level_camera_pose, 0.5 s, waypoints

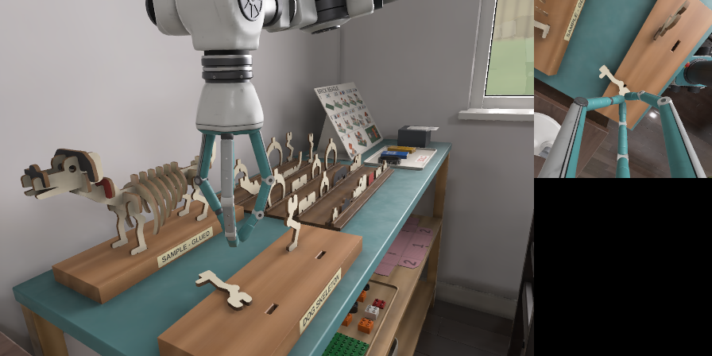R -54 214 444, -4 100 2, 86 4 -51, 2, tips 0 -3 198, 9 4 200, -9 4 200. Base. Camera 342, -1 29 96, 100 5 0
R486554361496600502586504449002t500500500i500500500m500500500 B500500500

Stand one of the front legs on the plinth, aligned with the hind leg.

R481555366498600501578502438001i499500500m502500500
